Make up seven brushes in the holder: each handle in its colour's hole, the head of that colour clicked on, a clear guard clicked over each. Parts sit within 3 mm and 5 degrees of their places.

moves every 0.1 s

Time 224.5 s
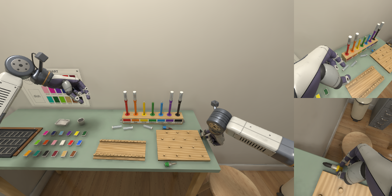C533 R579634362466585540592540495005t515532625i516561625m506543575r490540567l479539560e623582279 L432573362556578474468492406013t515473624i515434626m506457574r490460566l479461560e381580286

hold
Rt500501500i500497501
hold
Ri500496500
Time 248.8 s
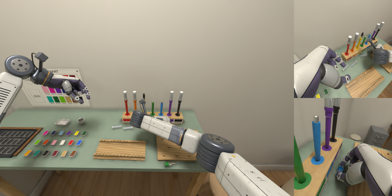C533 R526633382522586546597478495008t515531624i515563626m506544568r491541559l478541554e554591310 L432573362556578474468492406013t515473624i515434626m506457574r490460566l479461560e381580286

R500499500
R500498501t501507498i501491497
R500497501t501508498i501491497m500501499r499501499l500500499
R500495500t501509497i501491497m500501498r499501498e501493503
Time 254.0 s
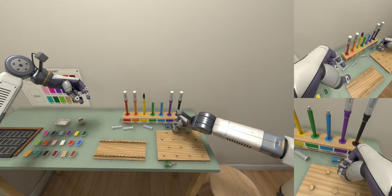C533 R537628371455588511519497598000t515540625i518550625m506544573r490540565l479539558e618577288 L432573362556578474468491406013t515473624i515434626m506457574r490460566l479461560e381580286

Rt500503499i499500500r500500498l500500499
Rt500502499i499502500m500500501r500500501
Rt501503499i500501500l500499502
Rt501506498i501497499m500500501r500500501l500500501
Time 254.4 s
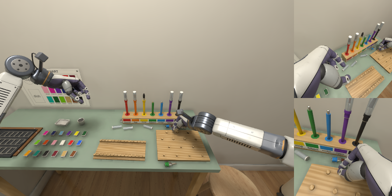C533 R537628371455588511519497598000t514539625i517550625m506544572r490540564l478539558e618577288 L432573362556578474468491406013t515473624i515434626m506457574r490460566l479461560e381580286

Rt500504499i500501500
hold
Rm500500501r500500501
Rt501503499l501500501
Ri500502500
Rm500500501
hold
Rt501504499i500501500
hold
hold
hold
Rt500504499i500502500
hold
hold
Rt501503499
hold
hold
Rt500504499
hold
Rm500500499
hold
hold
Rt501503499
hold
hold
Rt500504499
hold
hold
hold
Rt501503499
hold
hold
Rt500504499
Rr500500499l500500499
hold
hold
Rt501503499
hold
hold
Rt500504499
hold
hold
hold
Rt501503499
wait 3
Rt500504499
hold
Rm500500499
hold
Ri500502500
hold
hold
Rt501503499m500500501
hold
hold
Rt500504499
Rm500500499
hold
Ri500502500
Rt501503499
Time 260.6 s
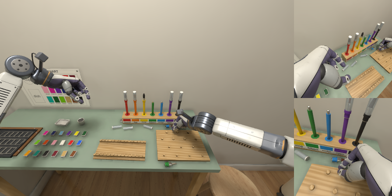C533 R537628371455588511519497598000t514539624i518550625m506544572r490540564l479539558e618577288 L432573362556578474468491406013t515473624i515434626m506457574r490460566l479461560e381580286

hold
hold
hold
Rt500504499
Rr500500499
hold
hold
Ri500502500
Ri500502500
Ri500502500
Ri500502500
Ri500502500
Ri500502500
Ri500502500
Ri500502500
hold
hold
Rt501503499
hold
hold
Ri500502500
hold
hold
hold
Rl500500499
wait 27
R500499500
R500496500501498497500
R499493501501496494500
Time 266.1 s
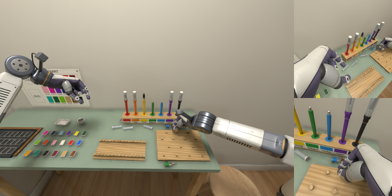C533 R537627371457590511517496598000t514539624i518550625m506544572r490540564l479539557e618577288 L432573362556578474468491406013t515473624i515434626m506457574r490460566l479461560e381580286

R497491502502492490500
R496491503503490487500
R496491503504489484500
R496492504504489484500
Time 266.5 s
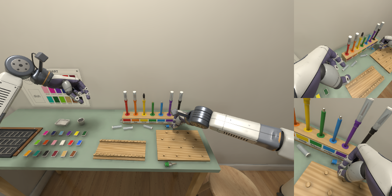C533 R537624372473596510502490599000t514539624i518550625m506544572r490540564l479539557e615573291 L432573362556578474468491406013t515473624i515434626m506457574r490460566l479461560e381580285

R495492504504488484500
R495493505504488484500i500502500
R495494505503489484500t500499499i499506501l500500501
R495494505503489485500t500491500i499513502m500500501r500500502e490486511
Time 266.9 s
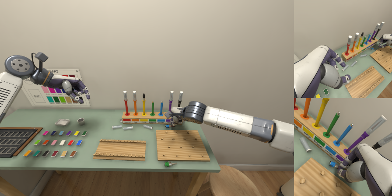C533 R535621374494599513483487598000t514538624i518551626m506544572r490540564l478539558e611569296 L432573362556578474468491406013t515473624i515434626m506457574r490460566l479461560e381580286

R494495505504489485500t500487500i498522502m500500502l500500502
R494496506504489484500i498516500r500500502
R494498506504488484500
R494499507504488484500t500499500i499501498
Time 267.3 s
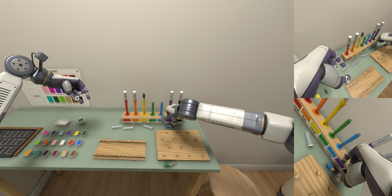C533 R534620377513597519464487592015t514526624i516568626m506544574r490540566l478539559e607564300 L432573362556578474468491406013t515473624i515434626m506457574r490460566l479461560e381580286

R494501507503489484500
R494502506503489484500i499500500
R494504505504489485500
R495507504504488485500t501501500
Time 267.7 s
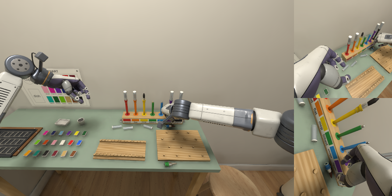C533 R532621380531591527447493585015t514526624i515568626m506544574r490540566l478539559e601562304 L432573362556578474468491406013t515473624i515434626m506457574r490460566l479461560e381580286

R496508503504488485500e487494508
R497508502504488484500
R497509501504489484500
R498510500503489485500
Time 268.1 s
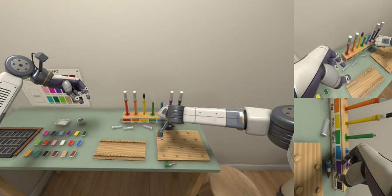C533 R531624381545580539433502574014t515527624i515568626m506544574r490540566l478539559e597560307 L432573362556578474468491406013t515473624i515434626m506457574r490460566l479461560e381580286

R498510500503491487500
R499508500503493490500
R500506500502496494500
R500502500500498498500
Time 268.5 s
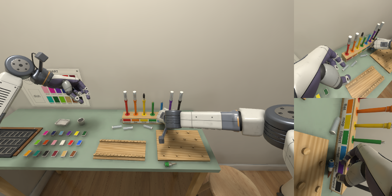C533 R531627381551573545427509568014t515527624i515568626m506544574r490540566l478539559e594560308 L432573362556578474468491406013t515473624i515434626m506457574r490460566l479461560e381580286

hold
Rt500501500
hold
R500503500
R500509500
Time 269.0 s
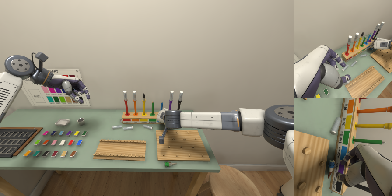C533 R531628381551573545427509568013t515528624i515568626m506544574r490540566l478539559e594561308 L432573362556578474468492406013t515473624i515434626m506457574r490460566l479461560e381580286

R500514500
R500515500
R500513500
R500511500
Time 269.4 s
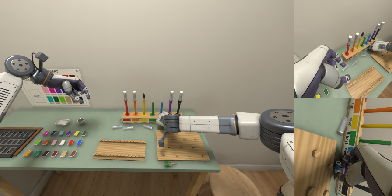C533 R531633381551573545427509568013t515528624i515568626m506544574r490540566l478539559e593564308 L432573362556578474468491406013t515473624i515434626m506457574r490460566l479461560e381580286

R500508499t500504500i500495500
R500504500
R500502500t500504500i501495500
Rt500504500i501494500
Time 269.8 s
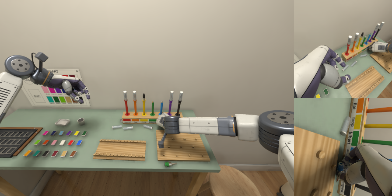C533 R531635381551573545427509568007t515532624i516564626m506544574r490540566l478539559e593566308 L432573362556578474468491406013t515473624i515434626m506457574r490460566l479461560e381580286

Rt500504500i500499500
R500500500t500503499i500495498
Rt501507498i501491497m500500498r500500498l501500498
Rt501510496i502487495m500500497r500500497
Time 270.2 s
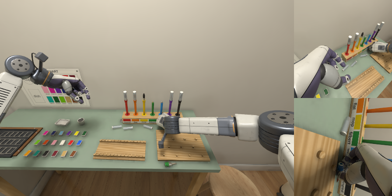C533 R531635381551573545427509568005t515532624i515562626m506544573r490540565l479539558e593566308 L432573362556578474468491406013t515473624i515434626m506457574r490460566l479461560e381580285

R500497500i502488496m500500497r500500497l501501497e499495501
R500491500t501511497i502488497m500500497r500500497
R495483499500503500500m500500497r500500497l501500498
R489478496500508500500m500500497r500500497l500500498
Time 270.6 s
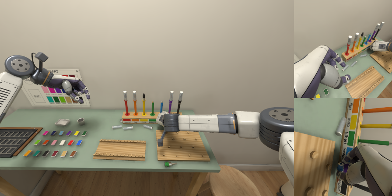C533 R530630381552574543429509570005t515532624i516561626m507544569r490540561l479540556e592563309 L432573362556578474468491406013t515473624i515434626m506457574r490460566l479461560e381580286

R479479493500513500500
R470485490500517500500m500500497r500500497l500500498
R465492489500519500500e454499515
R463497488500520500500m500500497r500501497l500501498
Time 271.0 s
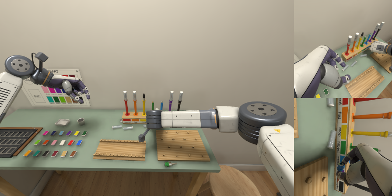C533 R518625376561574530448509585005t515532624i516561626m507544566r490540558l479540553e579562314 L432573362556578474468491406013t515473624i515434626m506457574r490460566l479461560e381580285

R463499488501521500500
R463502487500521500500t502512496m500500497l500501498
R465505488500520500500m500501498r499501499
R465509488500520500500e447521497
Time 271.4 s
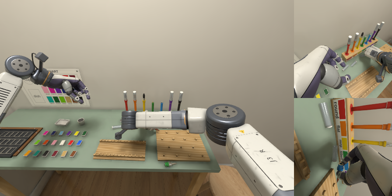C533 R504626370566574511475508596005t516533624i516561626m507545563r490541556l478541551e557566317 L432574362556579474468491406013t515473624i515434626m506457574r490460566l479461560e381580286

R471515490500518500500e453528493
R481520494500515500500t501511497r500502499l500501500e465531490
R491520497501511500500e477525491
R497515499
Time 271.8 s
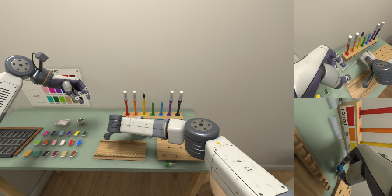C533 R497634367567574498495508600006t515532624i516561626m507545563r490543556l478542551e542577313 L432574362556578474468491406013t515473624i515434626m506457574r490460566l479461560e381580285

R499508500
hold
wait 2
Rt501506498i501494498
Rt500500499i500499500
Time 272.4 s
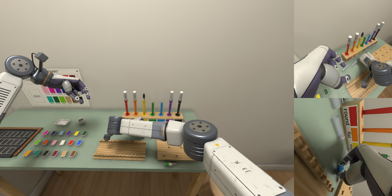C533 R496635367567574498494508600006t516532624i516561626m507545563r490543556l478542551e541579313 L432573362556578474468491406013t515473624i515434626m506457574r490460566l479461560e381580285

Rt500498500i500502500
Rt500496500i499504500
Rt500494500i499508499m500500502r500499502l500499501
Ri500506499m500498506r500496504l501498505
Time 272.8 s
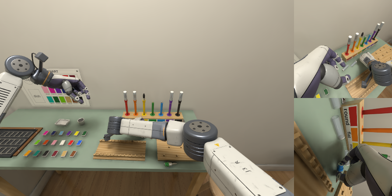C533 R496635368567574498494508600013t515528624i515566626m507545563r490543556l478542551e541579313 L432573362556578474468491406013t515473624i515434626m506457574r490460566l479461560e381580286

Rt500498501i500503500m500499504r500499505l500499503
Rm500499507r500499503l501498505
R502497500t500503500i500498500m499500507r500500506l501499505 L504502500501500502500t500499500
R506491499t500509498i500492498m500500504r500499504l501499503 L510505500502501504500
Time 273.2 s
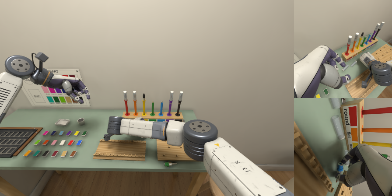C533 R497635367567574498494508600015t515526625i515569626m506543572r490541562l479539557e541578313 L432574362556579474468492406013t515473624i515434626m506457574r490460566l479461560e381581286

R514483499499500503500t500501500i500498500m500500502r500499503l500500502 L520510500504502508500
R523476498498500507500m500500501r500500502l500500501 L530515501507503513500
R533472498497499512500 L537519501509503516500
R539469497497499516500 L541521501509503516500
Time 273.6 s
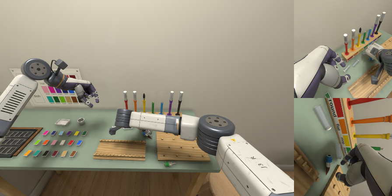C533 R505626367560580497493509599012t515528625i515567626m506543574r490540566l479539559e556575315 L442580362541589480466494406012t516472624i515434626m506457574r490460566l479461560e384582288

R543468497497499518500e569488496 L541522501509503516500
R543469497496499518500e567489490 L541523500509504516500
R544470497496499518500e564492484 L540523500509504516500
R545470498496499519500e561495479 L541524501509504516500
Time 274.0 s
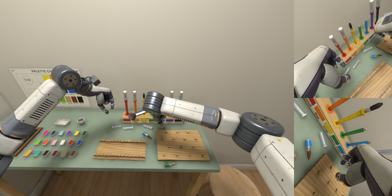C533 R522613365538592494488511599012t515527625i515567626m506543574r490540566l479539559e583571312 L458590363518598490462498408012t516472624i515434626m506457574r490460566l479461560e390584294

R545471497496499519500e558495475 L541524501509503517500
R545472497496499518500 L540525500509503517500
R545472497496499518500 L539525500509503516500
R545472497496499518500 L539526500509504516500
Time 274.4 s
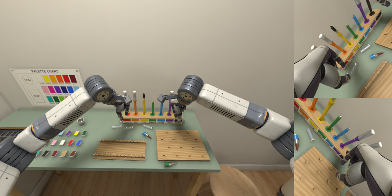C533 R539601364512599489483513598013t515527625i515567626m506543574r490540566l479539559e606569300 L474600364494600503458500409012t516472624i515434626m506457574r490460566l479461560e401585301

R545473497496499518500 L538527501509504516500
R546473497497499519500 L538528501509503516500
R546474497497499519500 L537529501509503516500
R546474497496499519500 L537531500509504517500
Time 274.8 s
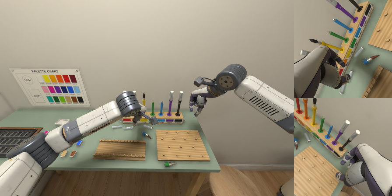C533 R557590362486598485478512597013t515527625i515567626m506543574r490540566l479539559e620569287 L489611365472595516453501412012t516472624i515434626m506457574r490460566l479461560e416588307

R545474498496499518500 L533531500509504516500e536502510
R545475497496499518500 L528532500509503516500e533503507
R543476497497499518500 L520529501509503515500
R539480497497499518500 L512523500507503513500
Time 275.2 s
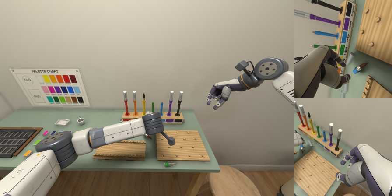C533 R575579361461590479474511596013t515527625i515567626m506543574r490540566l479539559e627568278 L500624365452583529449501414012t516472624i515434626m506457574r490460566l479461560e430590310

R531484498497499517500 L505515500505502509500
R522488499497499515500 L502507500
R513493500497499510500
R506497500
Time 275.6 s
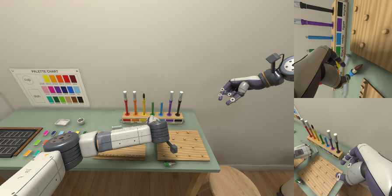C533 R585574360444579475470509595013t515527625i515567626m506543574r490540566l479539559e629569276 L501627366446577534447500415012t516472624i515434626m506457574r490460566l479461560e433591311

R501499500500500501500
hold
hold
L498506499
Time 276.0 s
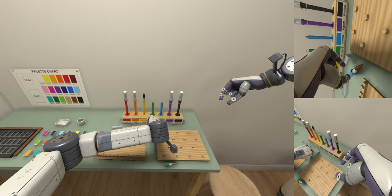C533 R585573360443578475470508595013t515527625i515567626m506543574r490540566l479539559e629569276 L501627366446577534447500415012t516472624i515434626m506457574r490460566l479461560e433591311

L497512499
L497516500499501500500
L498515501
L498513500
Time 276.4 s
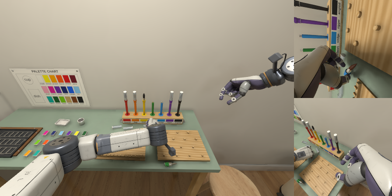C533 R585573360443579475470508595013t515527625i515567626m506543574r490540566l479539559e629569276 L500633366447578533447500415012t516472624i515434626m506457574r490460566l479461560e432593309

L499510500500500499500t499495500i500506500
L500506500
L500503500t500495500i501507500
Lt500495500i501507500
